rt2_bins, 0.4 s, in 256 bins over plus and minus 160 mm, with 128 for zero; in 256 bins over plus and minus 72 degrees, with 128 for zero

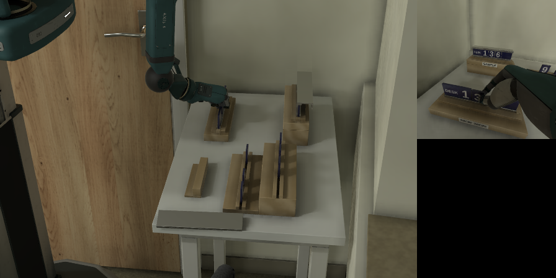R 470 350 63, 9 62 -78, 99 1 12, 0, tips 16 38 124, 16 55 126, 7 44 66. Camera 863 -1126 884, -24 82 -52, 96 27 -2

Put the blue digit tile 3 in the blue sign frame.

0 128 128 128 128 128 128 224 128 117 128 127 139 128 128 128 130
